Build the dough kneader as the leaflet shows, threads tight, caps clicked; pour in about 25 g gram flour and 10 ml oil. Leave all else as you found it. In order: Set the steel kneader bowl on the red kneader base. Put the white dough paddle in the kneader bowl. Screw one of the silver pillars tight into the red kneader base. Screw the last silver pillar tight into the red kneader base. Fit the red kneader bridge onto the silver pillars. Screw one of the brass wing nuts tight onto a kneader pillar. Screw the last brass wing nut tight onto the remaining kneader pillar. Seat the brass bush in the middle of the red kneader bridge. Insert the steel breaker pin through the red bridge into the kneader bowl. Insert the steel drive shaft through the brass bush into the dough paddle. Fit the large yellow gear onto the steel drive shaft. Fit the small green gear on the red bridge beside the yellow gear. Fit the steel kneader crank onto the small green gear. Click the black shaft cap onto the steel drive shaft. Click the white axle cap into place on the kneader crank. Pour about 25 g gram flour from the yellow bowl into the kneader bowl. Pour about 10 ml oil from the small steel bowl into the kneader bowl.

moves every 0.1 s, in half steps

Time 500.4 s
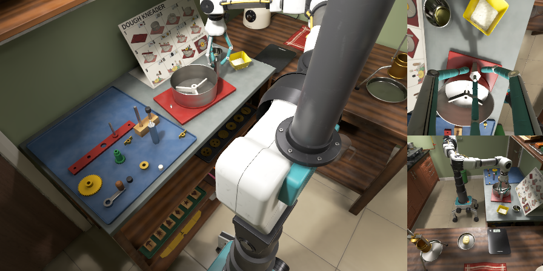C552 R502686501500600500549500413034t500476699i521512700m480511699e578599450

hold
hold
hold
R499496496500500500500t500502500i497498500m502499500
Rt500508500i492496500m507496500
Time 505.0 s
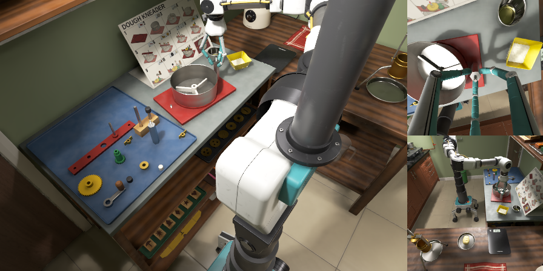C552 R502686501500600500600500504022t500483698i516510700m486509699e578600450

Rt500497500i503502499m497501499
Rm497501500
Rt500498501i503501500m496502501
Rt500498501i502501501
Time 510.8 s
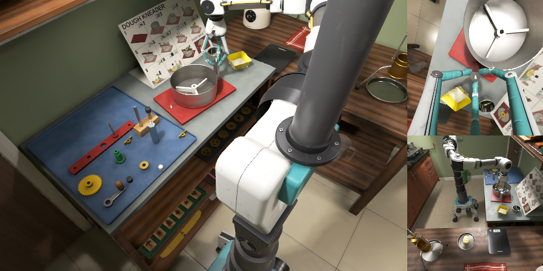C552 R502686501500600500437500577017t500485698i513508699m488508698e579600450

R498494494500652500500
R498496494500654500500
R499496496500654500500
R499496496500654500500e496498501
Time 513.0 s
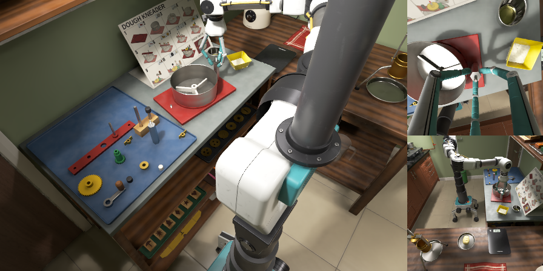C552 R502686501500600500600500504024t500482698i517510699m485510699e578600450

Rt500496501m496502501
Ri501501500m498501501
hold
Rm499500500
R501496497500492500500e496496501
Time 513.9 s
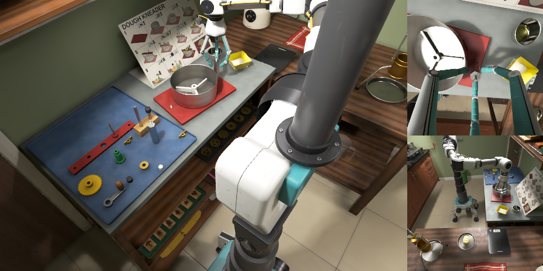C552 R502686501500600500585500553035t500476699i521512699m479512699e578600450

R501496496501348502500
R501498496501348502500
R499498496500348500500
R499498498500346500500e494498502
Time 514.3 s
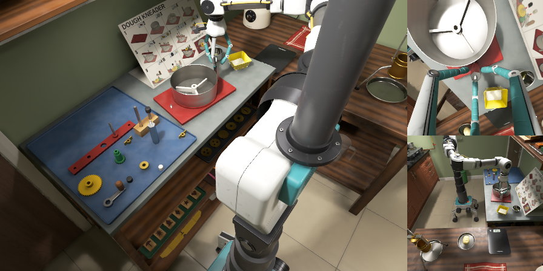C552 R502686500500600499514501599035t500476699i521512699m479512699e579600450

R499496498500346500500
R501496497500346500500
R501496496501348502500
R501496496501348502500e500498500
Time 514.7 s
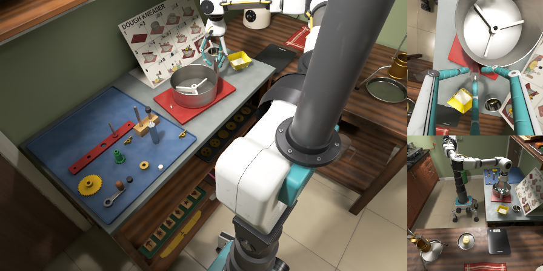C552 R502686501500600499432500574035t500476699i521512699m479512699e578600450

R501496497501346502500
R499496498502346499500
R499498496502346499500
R499498496502348499500
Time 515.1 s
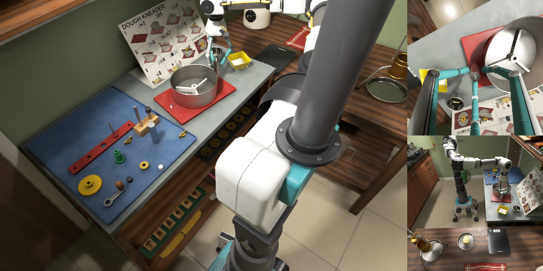C552 R502686501500600500400500495035t500476699i521512699m479512699e578599450

R501496496500348500500e498496501
R501496497500346500500
R501496497500346500500
R499498496500346500500
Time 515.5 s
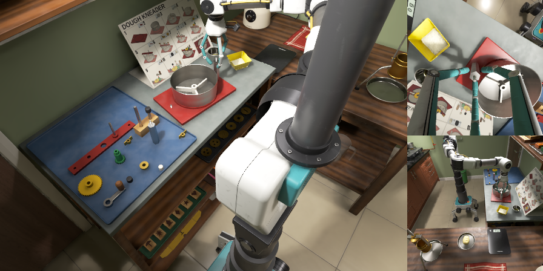C552 R502686501500600500440500420035t500476699i521512699m479512699e578599450

R501498496500348500500
R501496496500348500500e496498501
R501496497501346502500
R499496498501354502500
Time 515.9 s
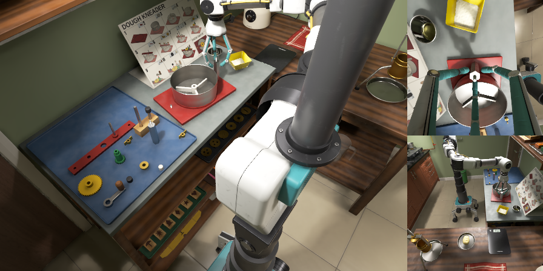C552 R502686501500600499523499403035t500476699i521512699m479512699e578599450

R499498496501396502500
R501498496500444500500
R501496496502480499500
hold
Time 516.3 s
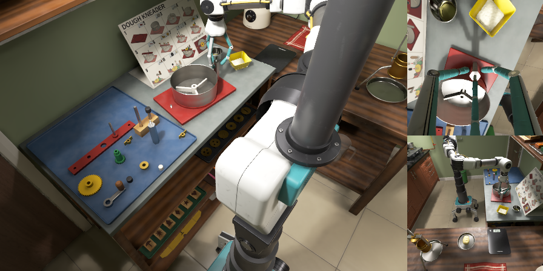C552 R502686501500600500556500417035t500476699i521512699m479512699e578599450

hold
R499496498500500500500
hold
hold
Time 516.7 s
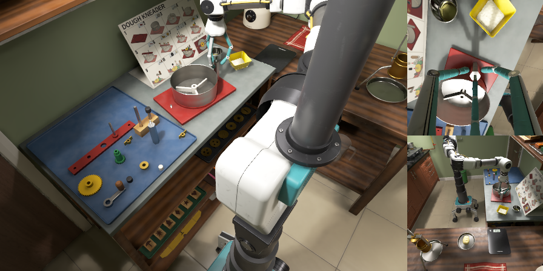C552 R502686501500600500556500417035t500476699i521512699m479512699e578599450

R501498496
hold
Rt500502500i498499500m502499500
Rt500508500i494496500m507496500
Rt500511500i490494500m510494500
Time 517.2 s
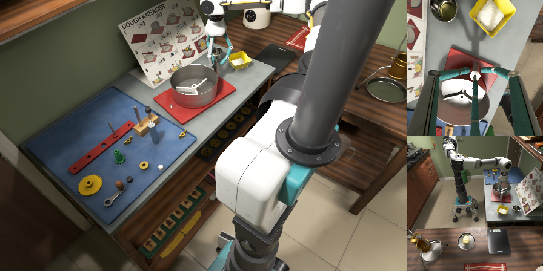C552 R502686501500600500556500417032t500478699i519511699m480511699e578599450

Rt500502499i497498499m504498499
Rt500510496i488493495m512493495
Rt500520491i476486488m524486488
R501496497500508500500t500526490i469482485m530483485
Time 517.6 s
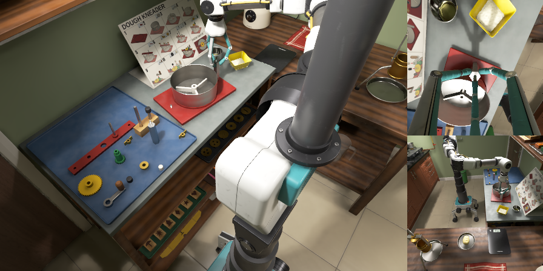C552 R502686501500600500556500417018t500484698i514508698m487507698e578599450

R501494496500546500500t500525490
R501494496500590500500t500521492i474484488m525485488
R501494496500624500500t500516495i480488492m519488492e498498501
R501494496500640500500
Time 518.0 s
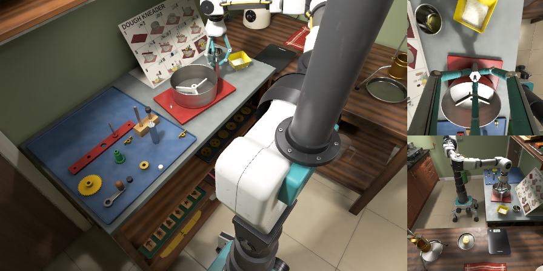C552 R502687501500600499529500404017t500484698i514508698m488507698e578600450

R501494496500644500500
R501496496500644500500
R501496496500644500500e498498501
R501496496499644498500t500519493i476486489m523486489
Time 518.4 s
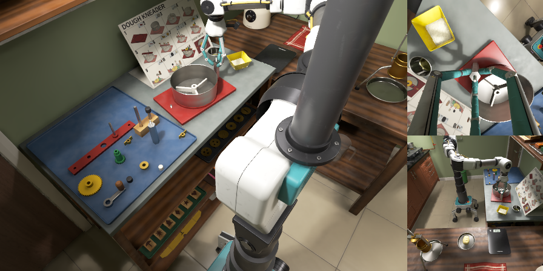C552 R502687501499600500450499413018t500484698i513508698m487507698e579600450

R501494496499646498500t500522491i473484487m526484487
R501494496499646498500t500525490i470482485m529482485
R501494496500644500500i471482485
R500494494500644500500t500524491e498500501
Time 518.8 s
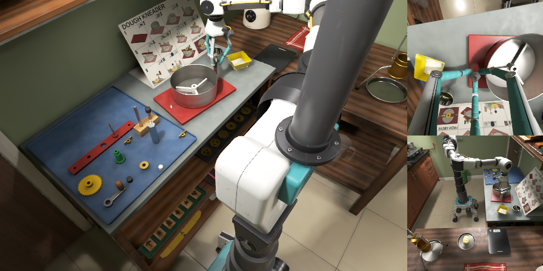C552 R502687501500600500402500479017t500485698i513508698m487507698e578600450

R500494494500644500500
R500494494500644500500
R500494494500644500500
R500494494500644500500e498500501
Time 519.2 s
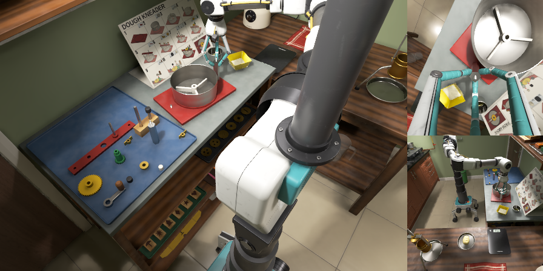C552 R502687501500600500424500565017t500485698i513508698m487507698e579600450

R500494494500646500500
R498494494500646500500
R498494494500644500500
R498494494500644500500e494502502
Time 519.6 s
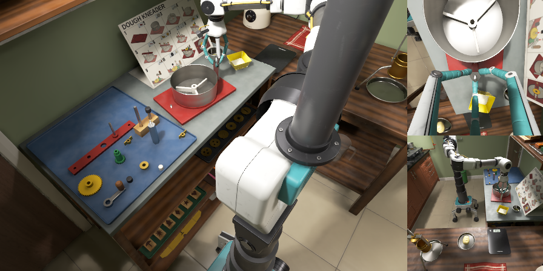C552 R502687501500600500487500599017t500485698i513508698m488508698e579600450

R498494494500644500500t500523491i471480485
R499494496500642500500
R499494496500634500500e496498501
R499494496500620500500i469482484m528480485
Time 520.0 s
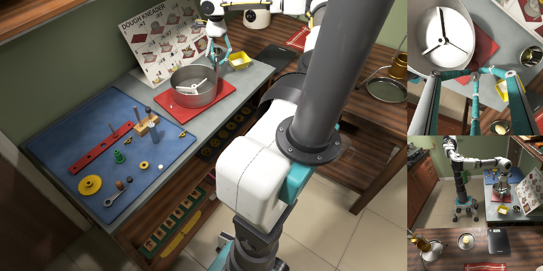C552 R503687501500600500570500571017t500485698i516505698m490509698e579600450

R497494497500604500500i467485485m524479486
R496494499500584500500i464488485m521476487
R496494501501556502500i462491484m518475487
Ri461492484m517473487
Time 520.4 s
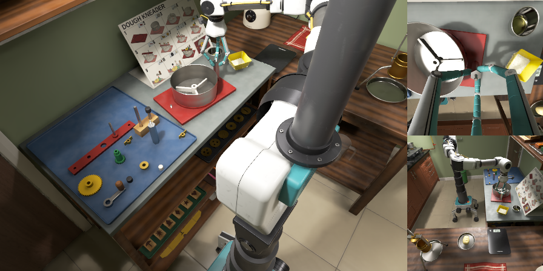C552 R503687500500600499596500527018t500485698i519502698m494511697e578600450

Ri461493484m516472487
R498494501502504499500i460494484m516471487
hold
Rt501523492i460495484m516470487
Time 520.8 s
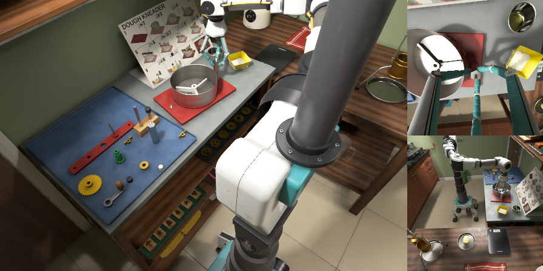C552 R503687500500600500597500523018t500485698i518503698m493511697e579600450

Rt501523492i459496484m515469487
hold
Rt501512496i480495493m510488494
Rt500500499i500499500m501500500
Rt500499500i501500500m499500500
Rt500499500i501501500m498500500
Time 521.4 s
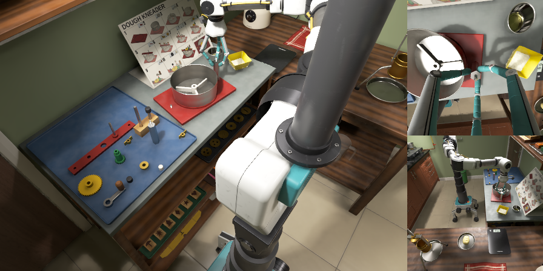C552 R502687500500600500597500522022t500483698i520503699m491513698e579600450

Rt500499500i501501500m499499499
Rt500498500i502502500m499499499
Rt500491500i505506500m489502500
Rt500489501i504507501m485502501
Rt500494501i502506501m489501501
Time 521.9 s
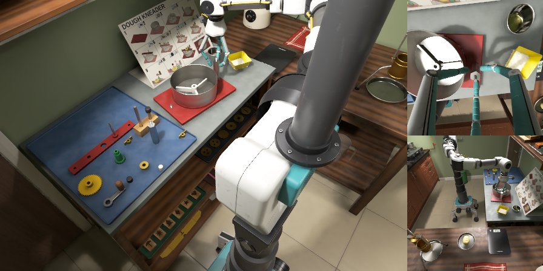C552 R502686501500600500597500522038t500474698i524509699m480514698e578600450

Ri500504501m496500501
R501490496m500499501
R501476497i500501500
R499454498
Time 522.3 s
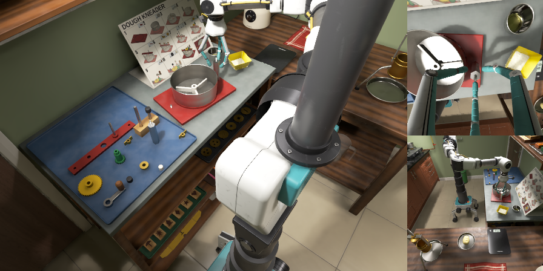C552 R502686501500600500597500522042t500472699i524513700m476514699e579600450

R499434498
R494424489500494500500
R486428475500482500500
R470444453500460500500e498486501
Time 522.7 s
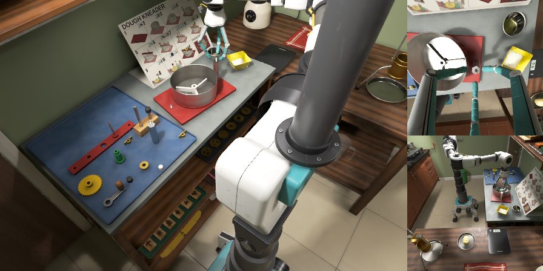C552 R501675500500600500597500525042t500472699i524513700m477514700e579597449

R449466426500434500500e489488504
R434486403500412500500e479490507
R423496388500400500500
R419498383500394500500
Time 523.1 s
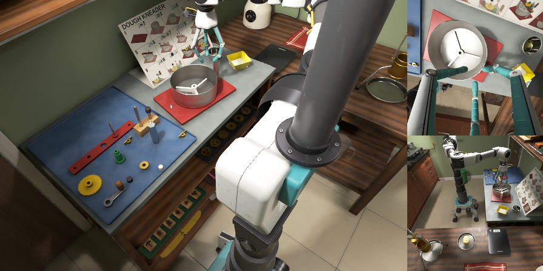C552 R492671486500600500577500564042t500472699i524513700m477514700e577595450

R420500380498392501500
R420500380498392501500
R421500382498394501500
R419500383500394500500
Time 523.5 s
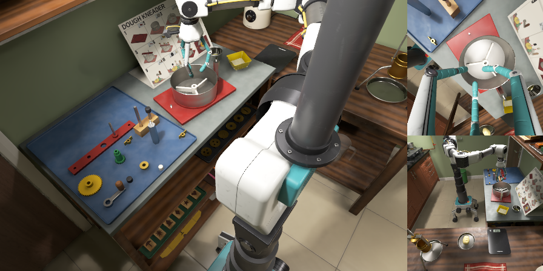C552 R480671469500600500532500595042t500472699i524513700m477514700e569596452

R419500383500392500500e432500509
R418500381500392500500e423496508
R418500381498392501500
R420500380498394501500
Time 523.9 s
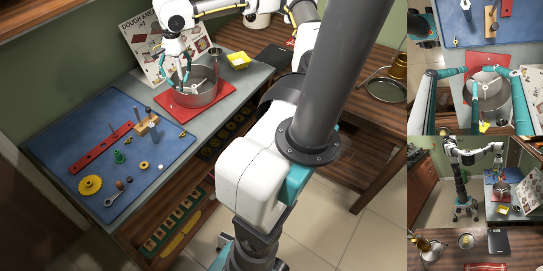C552 R465672448500600500464500593042t500472699i524513700m477514700e556596453

R421500382498394501500
R421498382500392500500
R419498383501392502500e400500490
R423502388501398502500e405502486
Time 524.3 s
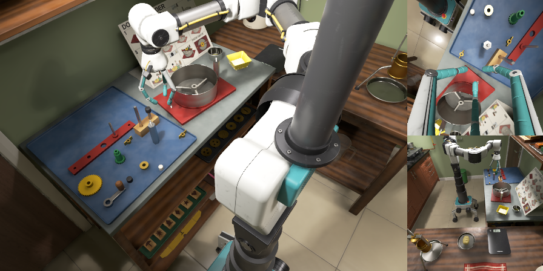C552 R451672429500600500416500555042t500472699i524513700m477514700e539597453

R433508400500410500500e413502483
R450518421500430500500e434512485
R470530451500456500500e459514490
R486528475498478501500
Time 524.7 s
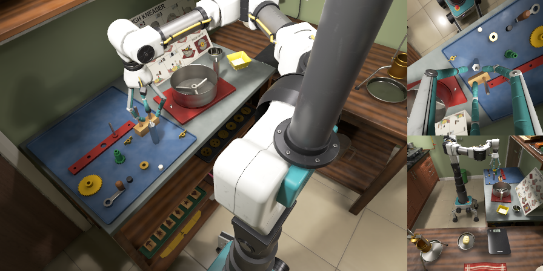C552 R441675415500600500401500513042t500472699i524513700m477514700e526597450

R495520491
hold
hold
hold
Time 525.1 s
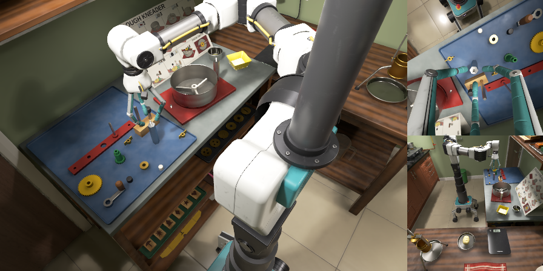C552 R441678414500600499400500510042t500472699i524513700m477514700e525599450

R501498497
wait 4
R499498498
hold
hold
R502512499500510500500
R503524503500516500500
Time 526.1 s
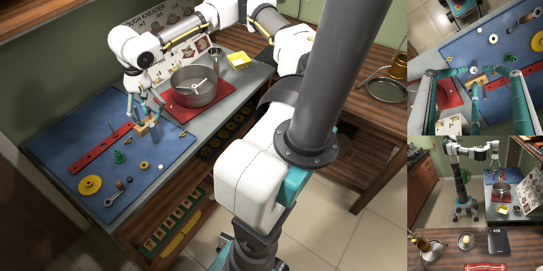C552 R441678414500600499401500511042t500472699i524513700m477514700e525599450

R505544503500516500500
R504552501502510499500
R501552497
R499538496
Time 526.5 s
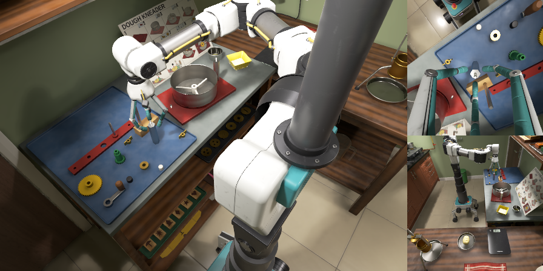C552 R441686415500600500402500518042t500472699i524513700m477514700e525603450

R499522496
R501508497
hold
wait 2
Rt500502501i497499500m502498500
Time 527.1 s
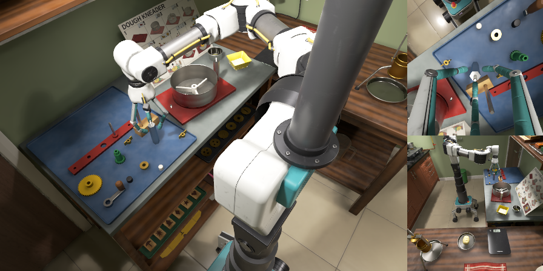C552 R441689415500600500402500518042t500472699i524513700m477514700e525605449

Rt500507501i492496500m507496500
Rt500512500i489494500m511494500
Rt500513500i490494500m511494500
Rt500505498i494497498m506497498
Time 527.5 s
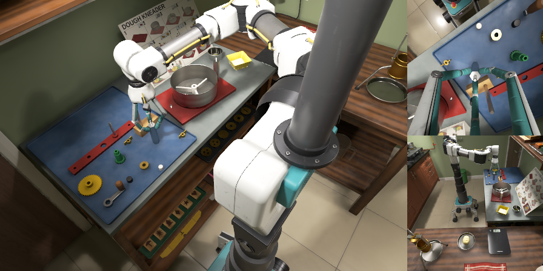C552 R441689415500600500402500518022t500483700i515509700m485509700e525605449

Rt500509496i488493495m511493495
Rt500515494i480488491m519489491
Ri480488491m520489491
Rt500515495
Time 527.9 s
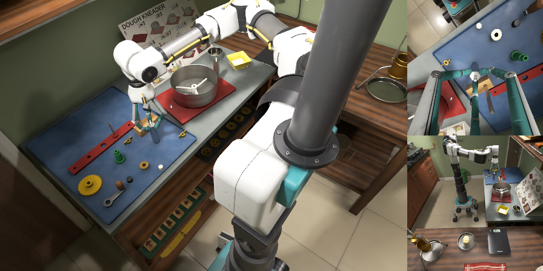C552 R441689415500600500402500518018t500485699i513508699m487508699e525605449

Rm519489492
hold
R499484498500498500500
R501472502500494500500
R503460510501478502500
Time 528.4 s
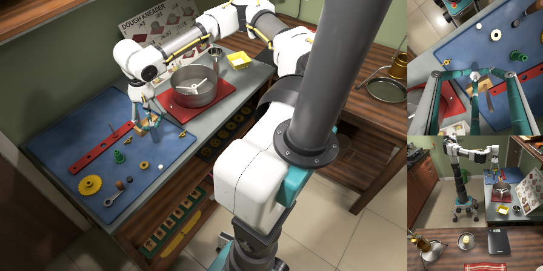C552 R441688415500600500402500518018t500485699i513508699m487508699e525604449

R507458521500458500500
R511462534500432500500e530474509
R513470548500412500500e532476509
R516478556500398500500e537480509
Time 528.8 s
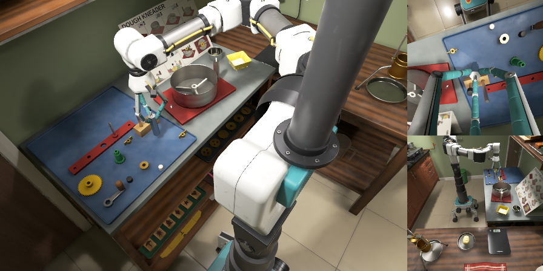C552 R442682419500600500400500492018t500485699i513508699m487508699e529600451

R514480558500390500500e534486508
R515480560500388500500e532490507
R514480558500388500500e529488506
R515480560502388499500e533488506
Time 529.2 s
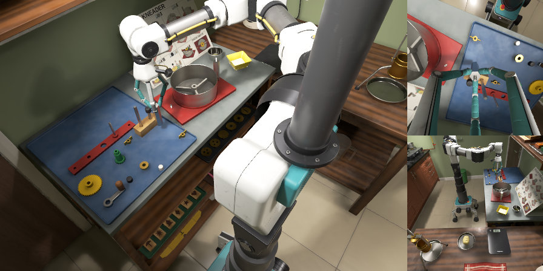C552 R445679431500600499429499430018t500485699i513508699m487508699e534598452

R516480558503388501500e531492505
R517480560503388501500e531492505
R516480558500388500500e526492504
R516480558502386499500e522492504
